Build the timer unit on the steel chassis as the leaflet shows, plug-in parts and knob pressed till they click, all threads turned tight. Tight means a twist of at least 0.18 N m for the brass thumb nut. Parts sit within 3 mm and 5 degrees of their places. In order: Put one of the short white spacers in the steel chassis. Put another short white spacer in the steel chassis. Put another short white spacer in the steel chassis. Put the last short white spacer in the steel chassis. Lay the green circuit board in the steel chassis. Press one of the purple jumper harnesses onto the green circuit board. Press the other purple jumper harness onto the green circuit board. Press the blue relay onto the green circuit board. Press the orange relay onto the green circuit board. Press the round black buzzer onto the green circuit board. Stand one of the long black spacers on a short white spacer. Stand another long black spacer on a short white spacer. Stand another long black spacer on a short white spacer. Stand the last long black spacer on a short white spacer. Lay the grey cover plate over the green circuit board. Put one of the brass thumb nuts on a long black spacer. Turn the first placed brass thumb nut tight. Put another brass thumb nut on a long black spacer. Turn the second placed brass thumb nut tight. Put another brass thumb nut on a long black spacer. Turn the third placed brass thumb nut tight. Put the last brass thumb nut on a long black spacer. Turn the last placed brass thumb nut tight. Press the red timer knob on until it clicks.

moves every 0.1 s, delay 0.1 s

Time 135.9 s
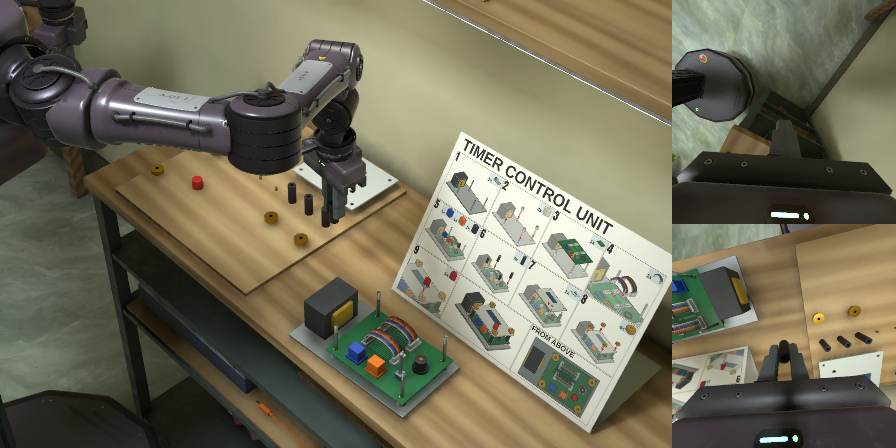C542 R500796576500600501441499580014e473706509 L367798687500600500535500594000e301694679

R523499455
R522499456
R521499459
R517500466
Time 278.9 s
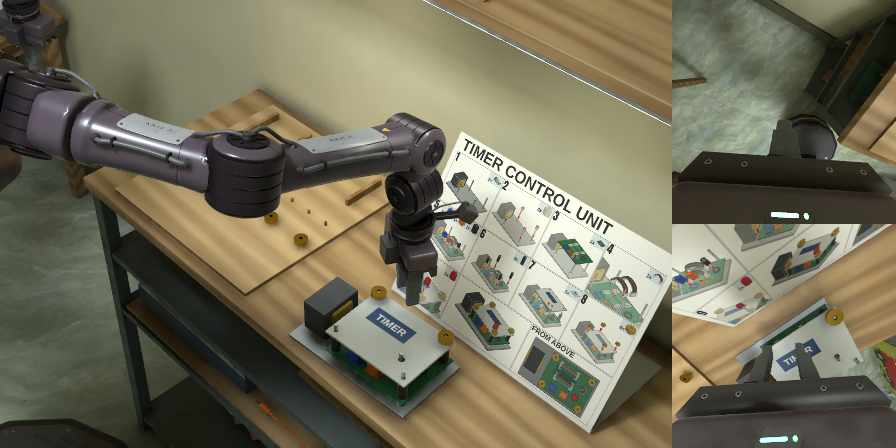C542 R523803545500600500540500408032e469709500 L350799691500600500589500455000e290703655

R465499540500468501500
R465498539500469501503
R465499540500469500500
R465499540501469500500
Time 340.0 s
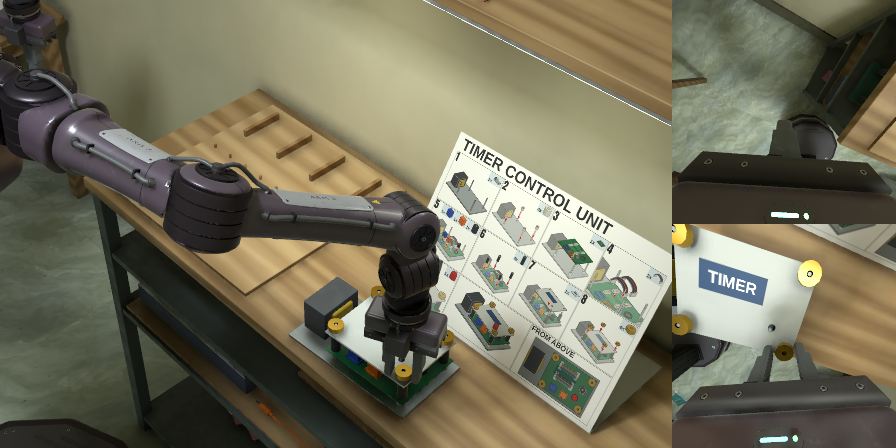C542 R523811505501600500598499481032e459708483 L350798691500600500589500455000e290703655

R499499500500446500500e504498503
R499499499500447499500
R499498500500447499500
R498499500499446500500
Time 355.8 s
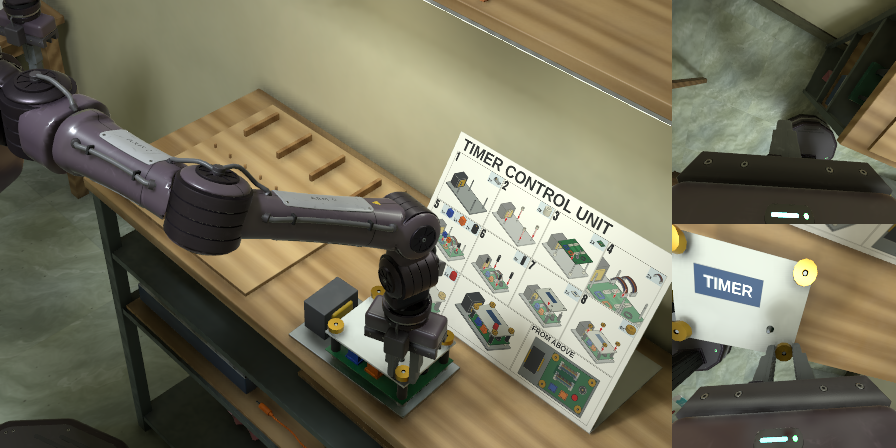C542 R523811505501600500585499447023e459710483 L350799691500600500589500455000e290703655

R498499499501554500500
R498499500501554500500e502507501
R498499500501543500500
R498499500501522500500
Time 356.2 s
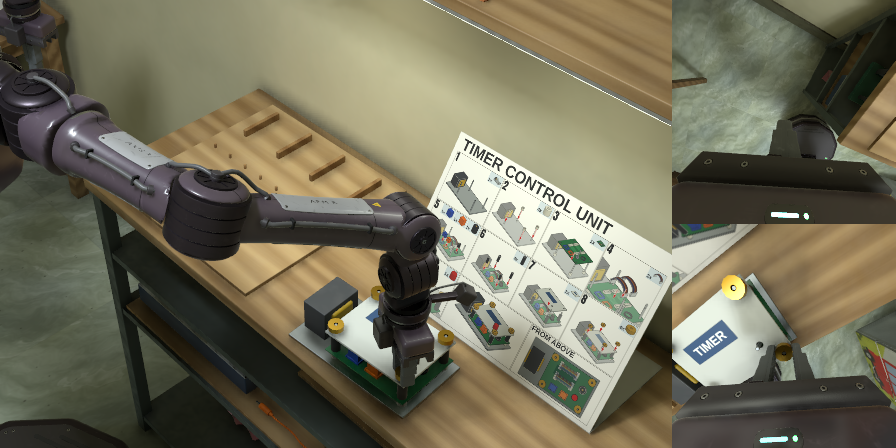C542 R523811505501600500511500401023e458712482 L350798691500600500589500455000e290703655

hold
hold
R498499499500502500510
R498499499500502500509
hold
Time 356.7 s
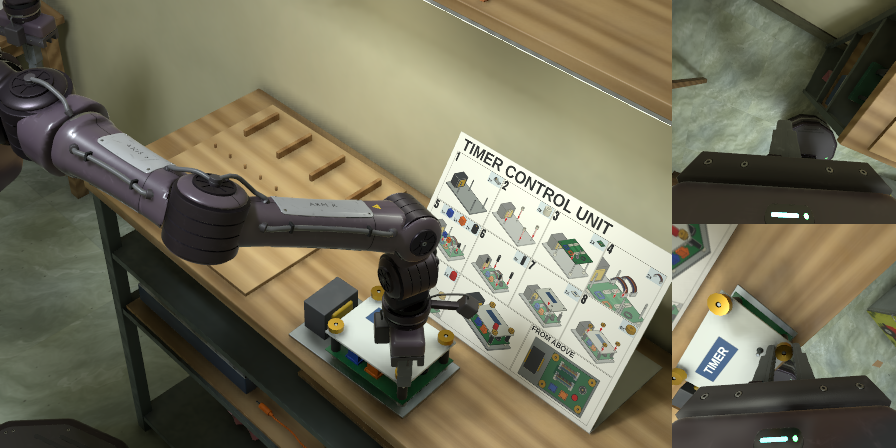C542 R523811505501600500501500400023e458712482 L350799691500600500589500455000e290703655

hold
R499499500
hold
R499497500
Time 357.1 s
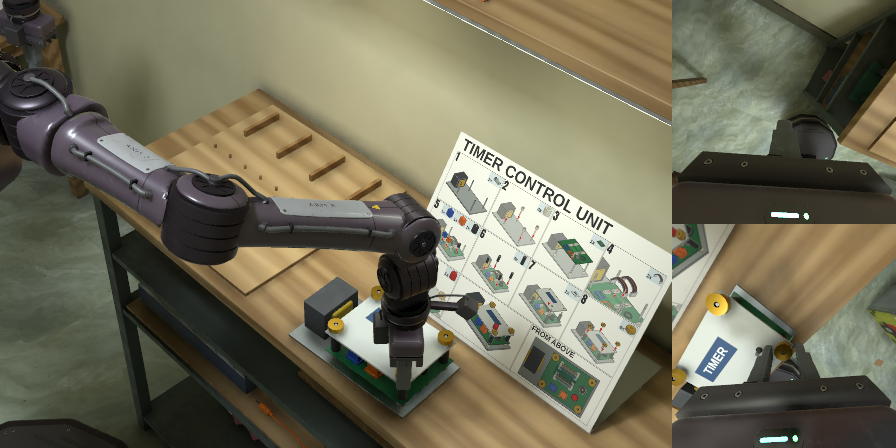C542 R523811505501600500500500400032e458712482 L350798691500600500589500455000e290703655

R499486500
R498474501
R491470510500497500500e495493494
R483472520500495500500e496488495 Le502500500
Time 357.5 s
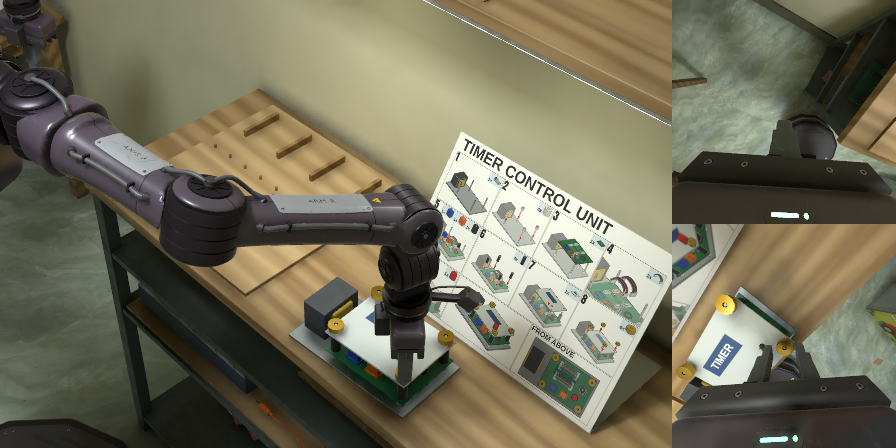C542 R523804506501600500500500400032e456711480 L350798691500600500589500455000e290703655

R476483531500493501500e498487499
R472494538500491500500e502486503 Le503499500
R470499542500491500500e505486507
R469500542500491501500
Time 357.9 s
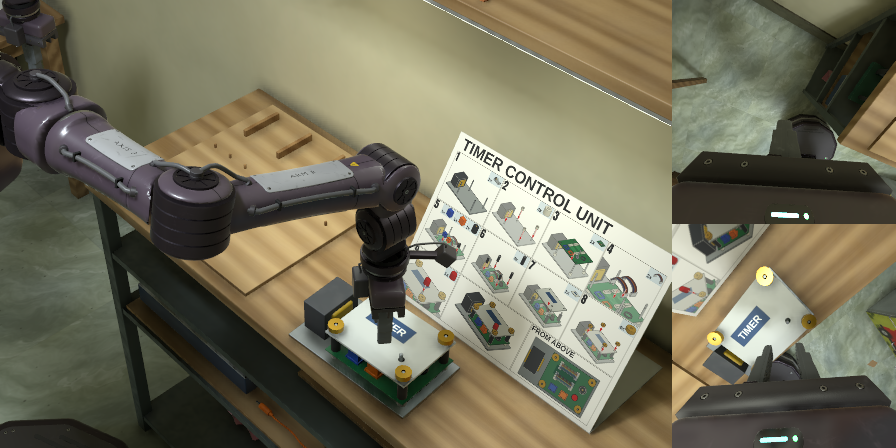C542 R512798521501600500512500401032e456704480 L350798691500600500589500455000e290702655

R469499541501491500500
R469499540501492500500
R469499541500491500500
R470499541500491500500
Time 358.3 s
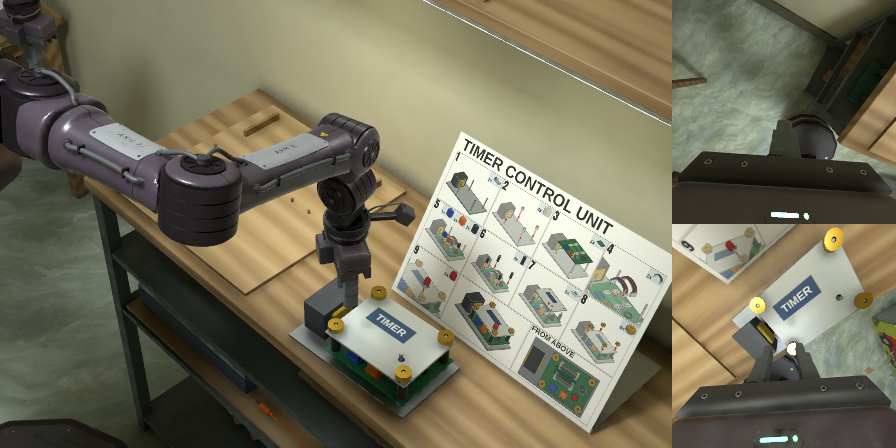C542 R501798537501600500524500403032e458704482 L350798691500600500589500455000e290702655

R470499541500491500500
R470499541500491500500
R469499541500491501500
R469499541500491501500
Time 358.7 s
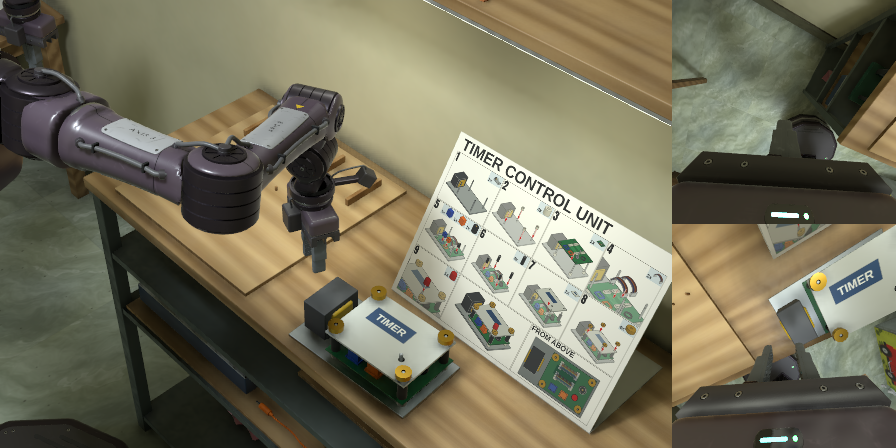C542 R486798559501600500539500408032e466707493 L350798691500600500589500455000e290702655

R469499541500491500500
R469499541501491500503
R470499540501492500500
R470499540500492500500
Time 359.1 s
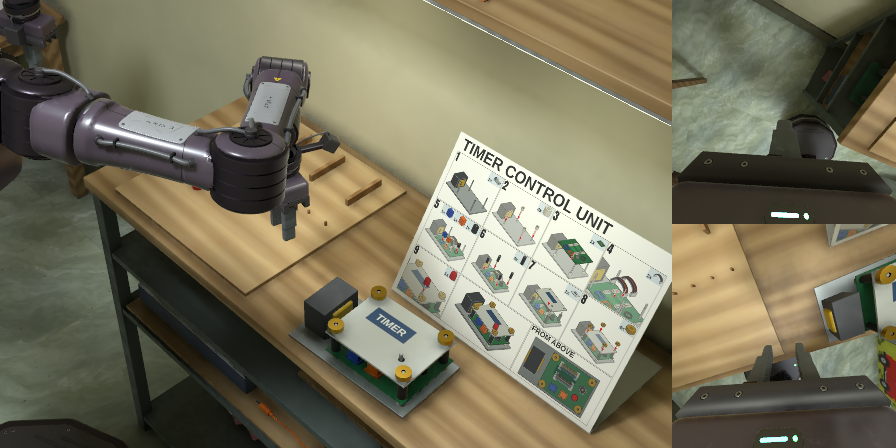C542 R473798577500600500551500414032e472711508 L350798691500600500589500455000e290702655

R470499541500491500500e510506548
R469499542500491500500e507501549
R469499541500491500500e503498552
R469499540500491500500e500491552
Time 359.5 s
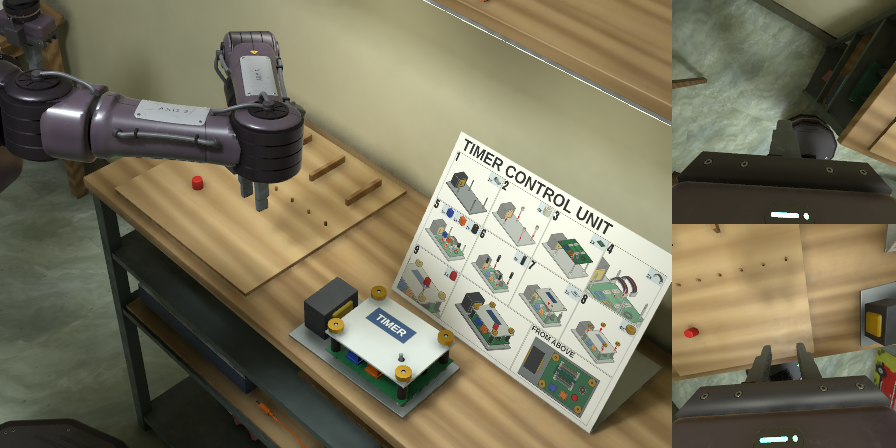C542 R462798594500600500561500421035e475713524 L350799691500600500589500455000e290702655

R470499540501491500500e496486552
R470499540501491500500
R469501541500491500500e487488554
R470504540500491500500e482492553
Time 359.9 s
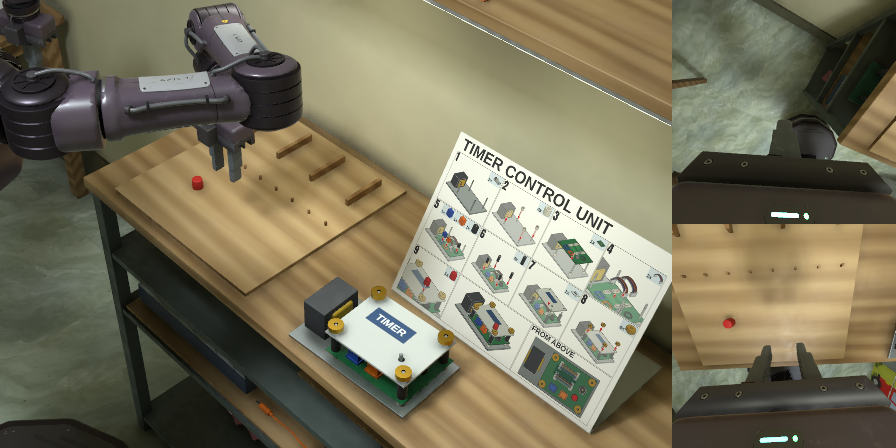C542 R447798615500600500573500431035e472707552 L349798691500600500589500455000e290702655

R472509539500491500500e481501548
R473518535500491500500e477510544
R479527528501492500500e479515536
R485535520501492500500e481518527
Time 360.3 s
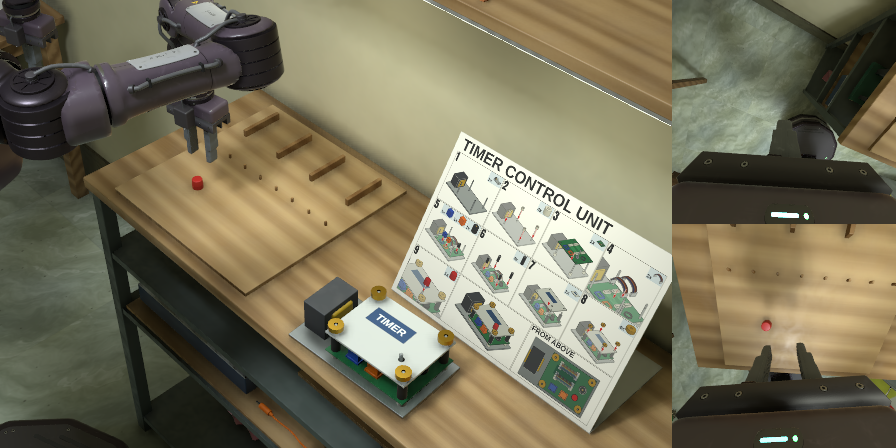C542 R436803630500600499581499441035e465708568 L349799692500600500589500455000e290702655

R492534510501493500500e486517518
R497527503501495500500
R500514500
R500504499
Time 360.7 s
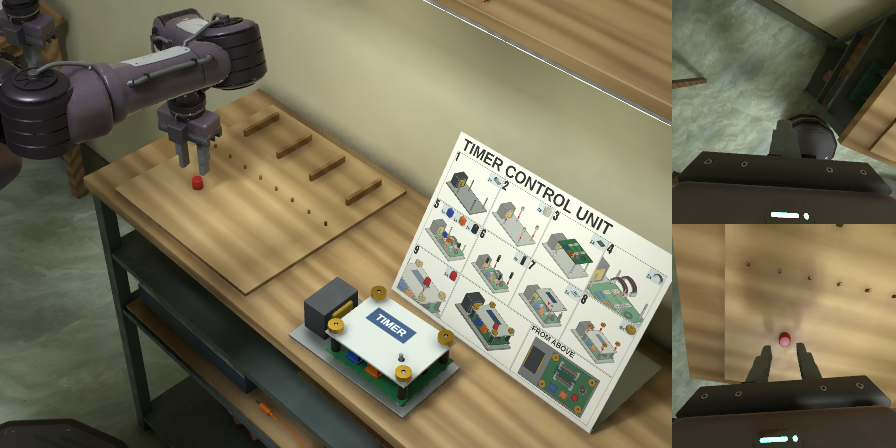C542 R432817637500600500586500449035e459715576 L349799692500600500589500455000e290702655

hold
hold
hold
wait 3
R501499498
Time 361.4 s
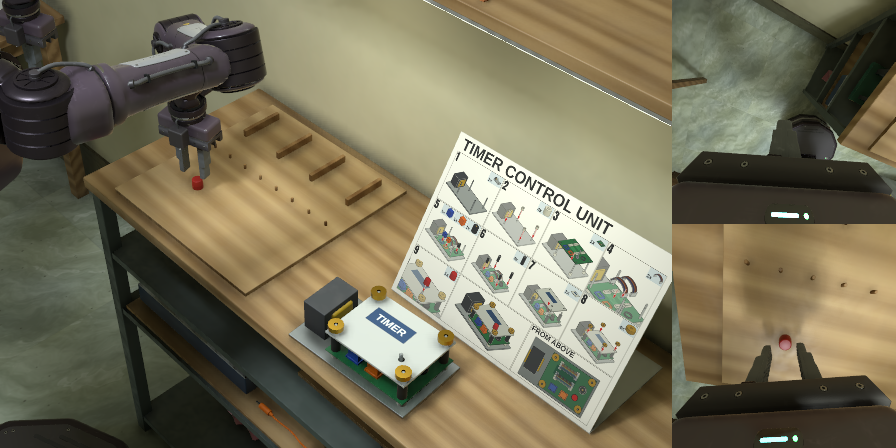C542 R432819637500600500586500450035e459716576 L349799692500600500589500455000e290702655

hold
hold
hold
R500507499
R500514500500499500500
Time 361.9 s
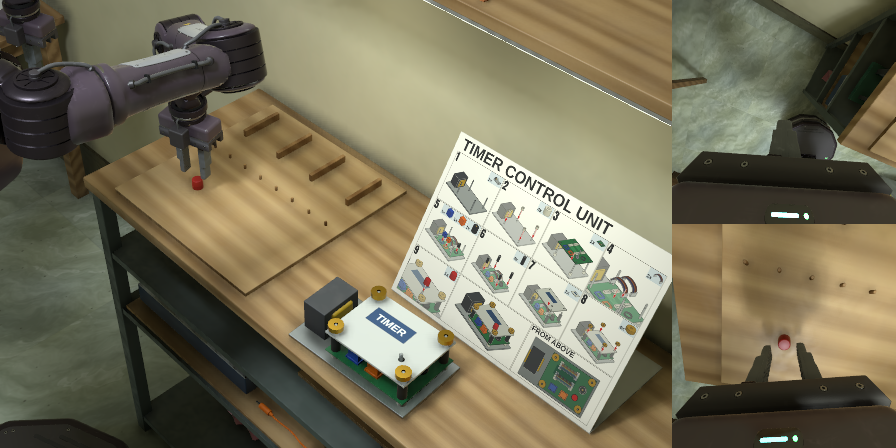C542 R432819636500600500586500450035e459716576 L349799692500600500589500455000e290702655

R500516499
R501512499500500500465
R500507499
R500503499
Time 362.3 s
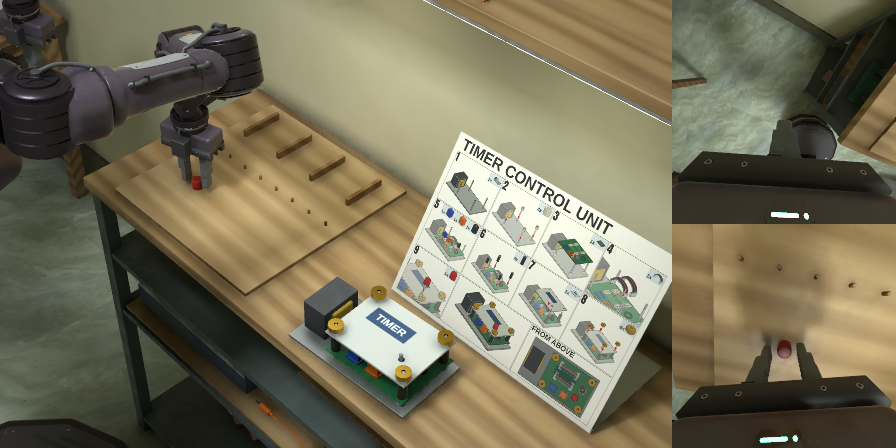C542 R432825637500600500587500450035e458720577 L349799692500600500589500455000e290702655

hold
hold
hold
hold
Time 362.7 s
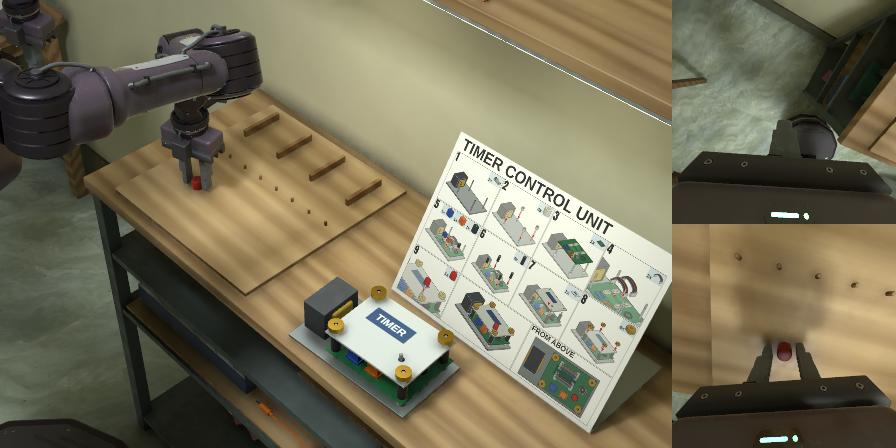C542 R432826637500600500587500450021e458720577 L349799692500600500589500455000e290702655

hold
hold
R500486498
R501472497
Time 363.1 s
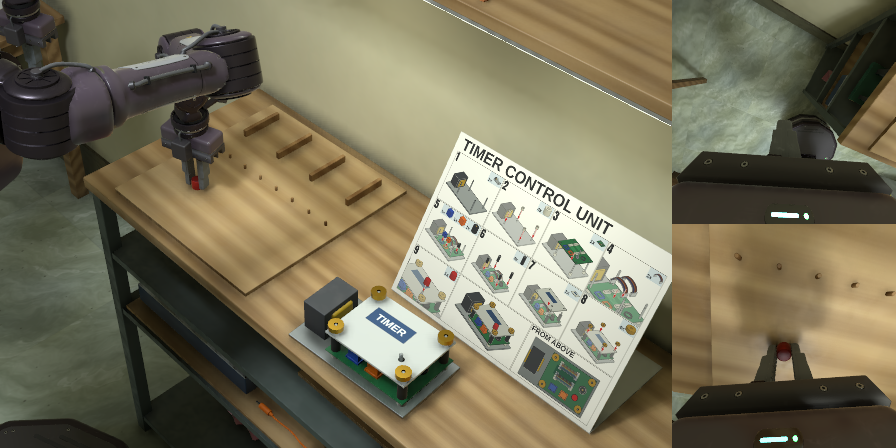C542 R432825636500600500587500450020e458720577 L349799692500600500589500455000e290702655

R504461494e508480494
R507457489e511475487
R514459480
R520465472
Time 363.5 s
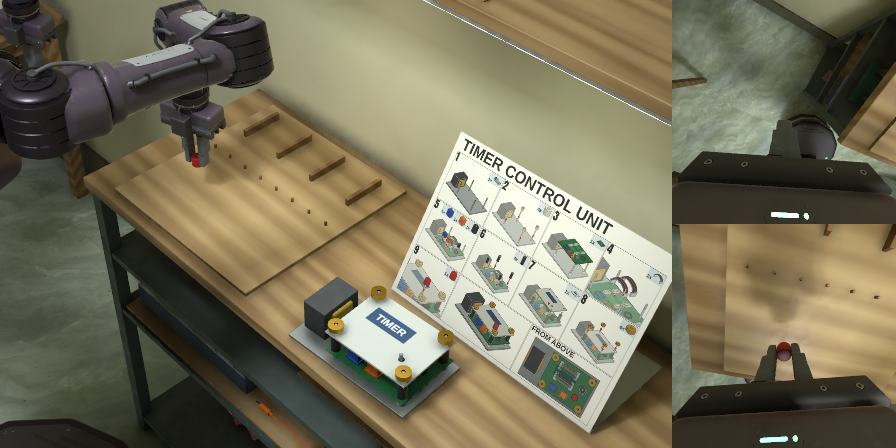C542 R436806632500600500587500450020e464709569 L349798692500600500589500455000e290702655

R525475466
R528484462e516486463
R530492460e513486462
R530497459e512493458
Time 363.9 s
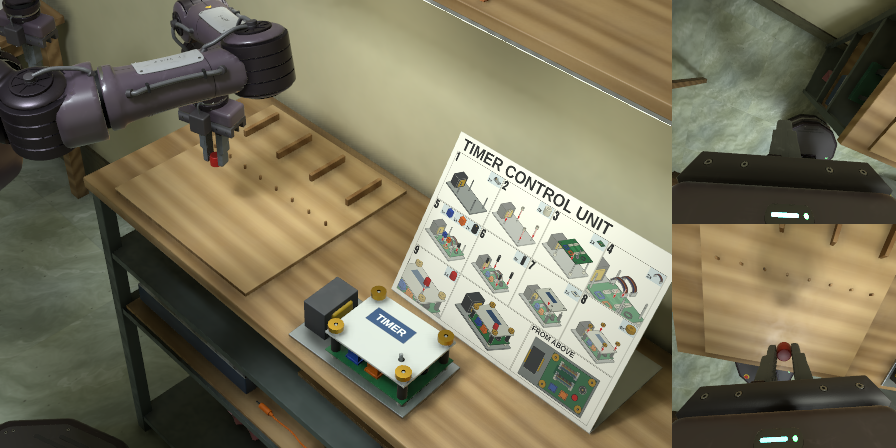C542 R446798618500600500587500450020e471704556 L349799691500600500589500455000e290702655

R530499459e510500456
R530500459e507503456
R530500459e503504458
R530500458e500505457
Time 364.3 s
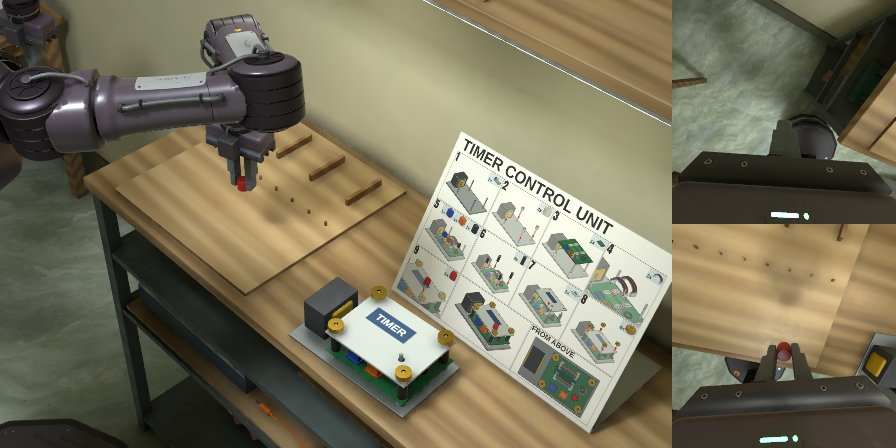C542 R462798597500600500587500450020e475703529 L350798691500600500589500455000e290702655

R530499459e497506458
R530499460
R529499459
R530499459
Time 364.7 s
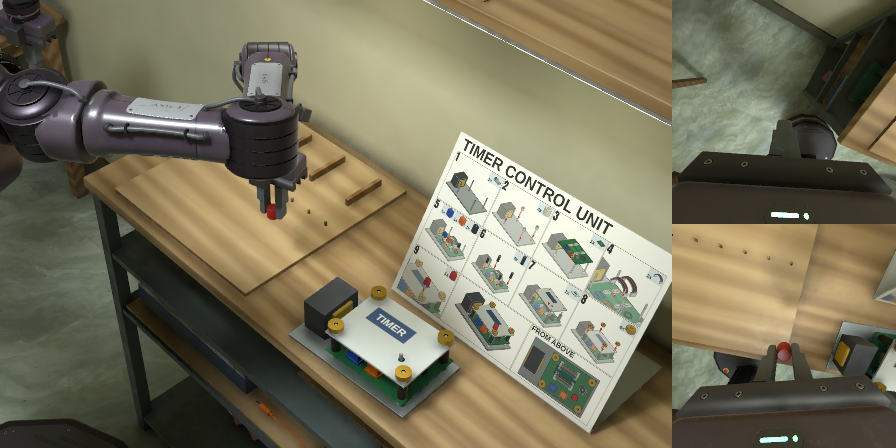C542 R473798581500600500587500450020e474706514 L350798691500600500589500455000e290702655

R530499459
R530499460
R529499460
R529500459
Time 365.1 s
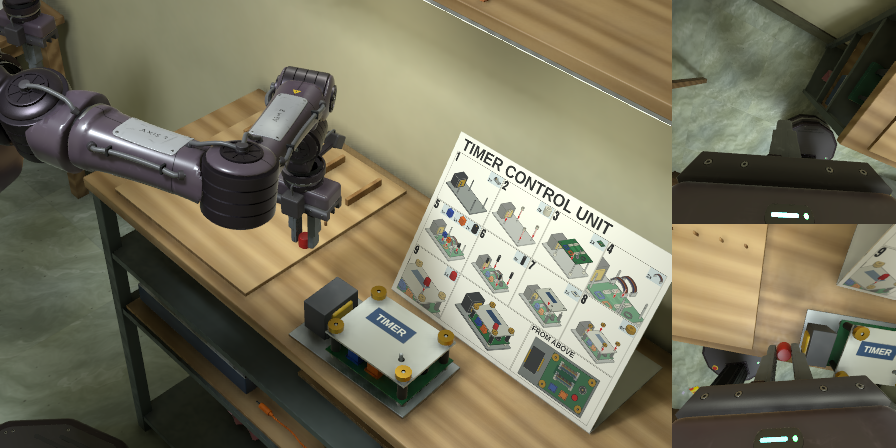C542 R489798561500600500587501450020e466712493 L350798691500600500589500455000e290702655

R529499459e490500482
R529499460e492493485
R529499460e493490488
R529499460e495489492 Le502501500
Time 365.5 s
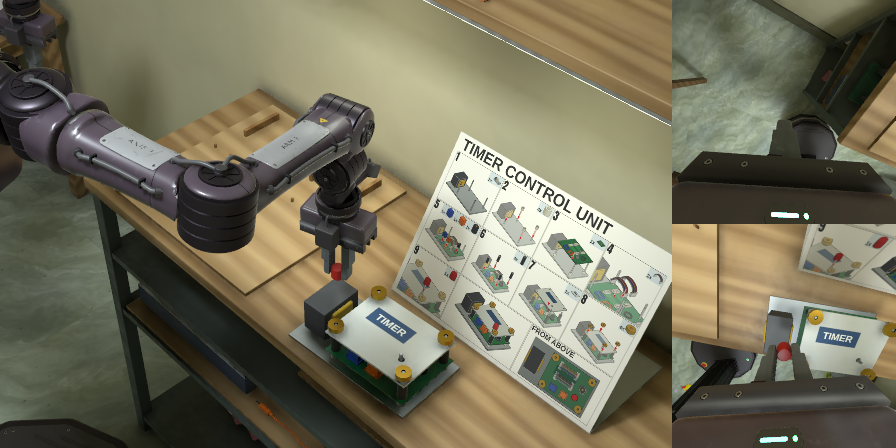C542 R502798543500600500587500450020e461710485 L350798691500600500589500455000e290702655

R530499460e496487495
R529499460e498490498
R529499461
R527499462
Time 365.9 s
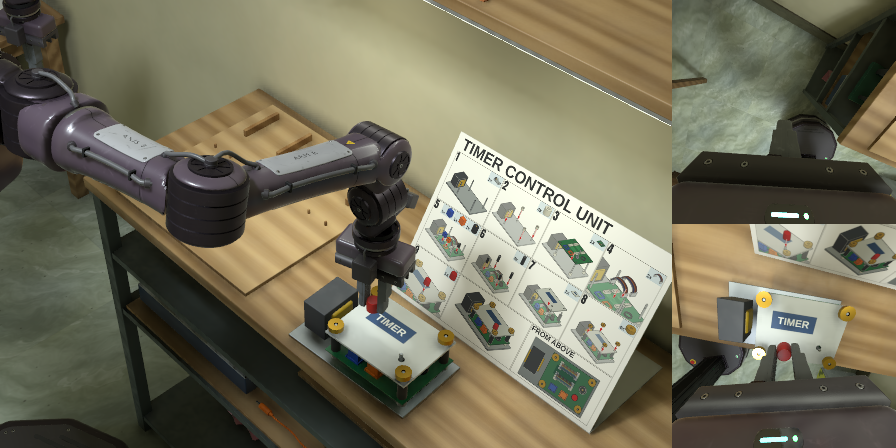C542 R516798525500600500587501450020e459706483 L350798691500600500589500455000e290702655

R522499469
R516500478
R507503488
R501505496
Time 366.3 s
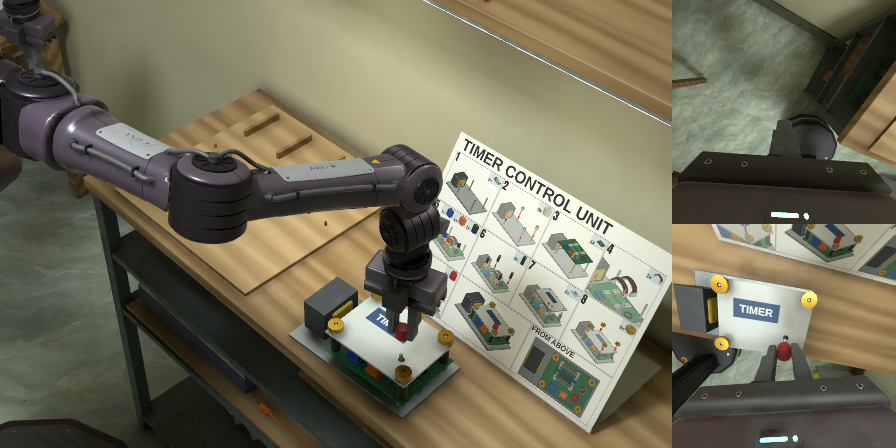C542 R523799514500600500587500450020e460706484 L350798691500600500589500455000e290702655

R499504500
R498501500
hold
hold
hold
